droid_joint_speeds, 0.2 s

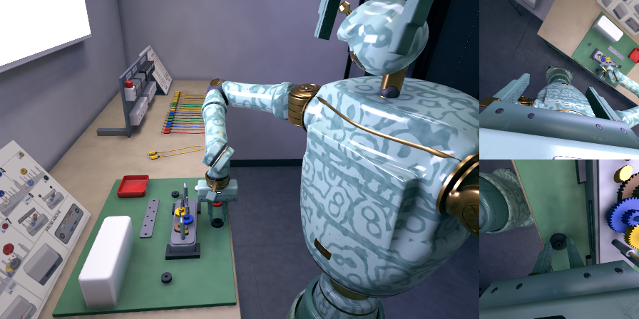R joints 90 67 -110 135 -138 87 157, 322 -268 41, 1 0 -100, 94 -34 1, 28. L joints 170 23 -102 82 -91 144 -173, 298 107 594, 17 0 -99, 0 -100 0, 110. Torso joints 330. Base. Camera 594 389 631, -40 -78 -48, -90 44 4

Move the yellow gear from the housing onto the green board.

[0.36, 0.10, 0.24, 0.07, 0.37, 0.37, -0.32, 0.75, 0.00, 0.00, 0.00, 0.00, 0.00, 0.00, 0.00, 0.00, 0.000, 0.000, 0.000, 0.00]
